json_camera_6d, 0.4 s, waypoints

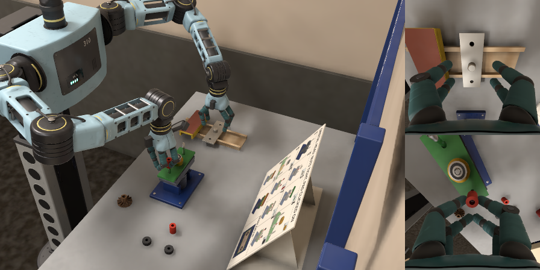R -118 87 1287, -1 78 63, 57 52 -63, 14, tips 19 -15 131, 19 15 130, -19 7 128, -19 -6 128. L 51 -46 1596, -1 78 63, 90 28 -33, 68, tips 19 42 131, 19 -43 131, -19 -42 131, -19 42 131. Base. Camera 1035, 1 -78 -63
{"right": {"position": [-0.118, 0.087, 1.287], "rotation": [0.823, -0.351, 0.446, 0.568, 0.524, -0.635], "gripper": 0.014, "thumb": [0.019, -0.015, 0.131], "index": [0.019, 0.015, 0.130], "middle": [-0.019, 0.007, 0.128], "ring": [-0.019, -0.006, 0.128]}, "left": {"position": [0.051, -0.046, 1.596], "rotation": [0.435, -0.561, 0.704, 0.900, 0.283, -0.332], "gripper": 0.068, "thumb": [0.019, 0.042, 0.131], "index": [0.019, -0.043, 0.131], "middle": [-0.019, -0.042, 0.131], "ring": [-0.019, 0.042, 0.131]}, "base": [0.000, 0.000, 0.000]}

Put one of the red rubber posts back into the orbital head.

{"right": {"position": [-0.119, 0.096, 1.295], "rotation": [0.826, -0.349, 0.443, 0.563, 0.526, -0.637], "gripper": 0.000, "thumb": [0.019, -0.007, 0.127], "index": [0.019, 0.001, 0.125], "middle": [-0.019, 0.003, 0.126], "ring": [-0.019, -0.002, 0.126]}, "left": {"position": [0.051, -0.046, 1.597], "rotation": [0.428, -0.565, 0.706, 0.904, 0.276, -0.327], "gripper": 0.068, "thumb": [0.019, 0.042, 0.131], "index": [0.019, -0.042, 0.131], "middle": [-0.019, -0.042, 0.131], "ring": [-0.019, 0.043, 0.131]}, "base": [0.000, 0.000, 0.000]}
